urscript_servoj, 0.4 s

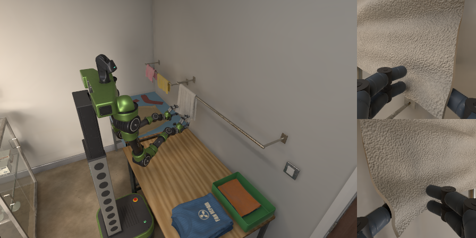R joints -32 9 89 -59 -29 54, 681 45 367, 83 15 54, -54 0 84, 26, tips 0 -22 146, 12 21 146, -12 21 146. L joints 10 1 97 49 -23 -54, 686 253 359, 83 -16 54, 55 0 -84, 26, tips 0 22 145, 12 -21 147, -12 -21 146. Torso joints 699. Base. Camera -169 -1261 1349, 42 73 -54, 87 -48 3
servoj([-0.5536, 0.1582, 1.5527, -1.0324, -0.5138, 0.9440]) # right
rq_move(203) # right
set_thumb([0.000, -0.022, 0.146]) # right
set_index([0.012, 0.021, 0.146]) # right
set_middle([-0.012, 0.021, 0.146]) # right
servoj([0.1738, 0.0134, 1.6986, 0.8561, -0.3957, -0.9412]) # left
rq_move(203) # left
set_thumb([0.000, 0.022, 0.145]) # left
set_index([0.012, -0.021, 0.147]) # left
set_middle([-0.012, -0.021, 0.146]) # left
set_torso([0.699])
set_base([0.000, 0.000, 0.0000])

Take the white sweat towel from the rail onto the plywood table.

servoj([-0.5517, 0.1595, 1.5468, -1.0378, -0.5097, 0.9503]) # right
rq_move(213) # right
set_thumb([0.000, -0.016, 0.144]) # right
set_index([0.012, 0.018, 0.145]) # right
set_middle([-0.012, 0.017, 0.145]) # right
servoj([0.1722, 0.0160, 1.6866, 0.8733, -0.3879, -0.9594]) # left
rq_move(218) # left
set_thumb([0.000, 0.014, 0.142]) # left
set_index([0.012, -0.014, 0.144]) # left
set_middle([-0.012, -0.015, 0.144]) # left
set_base([0.000, 0.000, 0.0001])
